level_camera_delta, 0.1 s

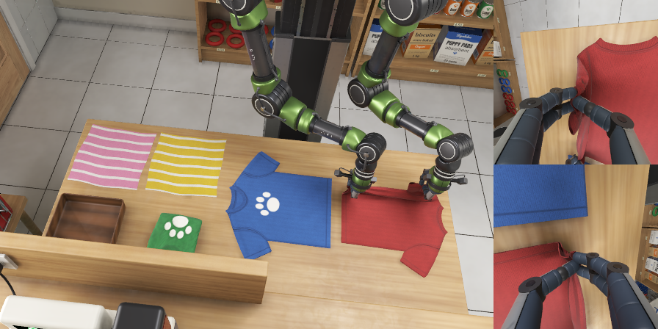R 410 1305 797, 5 94 34, 13 -35 93, 0, tips 0 -3 140, 12 4 144, -12 7 145. L 634 1253 766, 6 94 34, -16 35 -92, 0, tips 0 4 140, 12 -7 144, -12 -7 144. Base. Camera 1356, 3 83 56, 100 -4 0

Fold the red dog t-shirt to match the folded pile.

R500502498505500499500t500517489i500486492m500482490 L498506486505502499500t500484490i500516492m500516492
